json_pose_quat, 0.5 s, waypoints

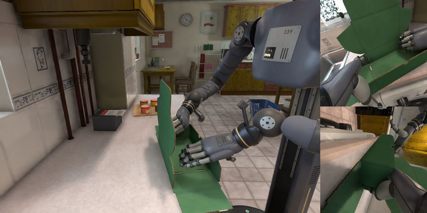R 489 -116 945, 84 -5 -54, 7 100 1, 0, tips 15 41 124, 21 52 126, 4 54 125, -12 54 121, -28 51 109. L 422 103 952, 3 -37 -93, -98 18 -10, 96, tips 15 37 106, 21 -130 107, 4 -130 108, -13 -131 105, -30 -124 85. Base. Camera 680 547 1305, -22 -92 -32, -97 24 -1
{"right": {"position": [0.489, -0.116, 0.945], "rotation": [0.479, 0.031, 0.877, -0.011], "gripper": 0.000, "thumb": [0.015, 0.041, 0.124], "index": [0.021, 0.052, 0.126], "middle": [0.004, 0.054, 0.125], "ring": [-0.012, 0.054, 0.121], "little": [-0.028, 0.051, 0.109]}, "left": {"position": [0.422, 0.103, 0.952], "rotation": [0.108, 0.621, -0.760, 0.156], "gripper": 0.096, "thumb": [0.015, 0.037, 0.106], "index": [0.021, -0.130, 0.107], "middle": [0.004, -0.130, 0.108], "ring": [-0.013, -0.131, 0.105], "little": [-0.030, -0.124, 0.085]}, "base": [0.000, 0.000, 0.000]}

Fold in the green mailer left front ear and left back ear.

{"right": {"position": [0.488, -0.118, 0.936], "rotation": [0.495, 0.030, 0.868, -0.014], "thumb": [0.019, 0.070, 0.109], "index": [0.019, 0.034, 0.117], "middle": [0.004, 0.046, 0.121], "ring": [-0.012, 0.052, 0.120]}, "left": {"position": [0.458, 0.183, 0.954], "rotation": [0.219, 0.645, -0.679, 0.274], "index": [0.021, -0.129, 0.106], "little": [-0.030, -0.125, 0.083]}}
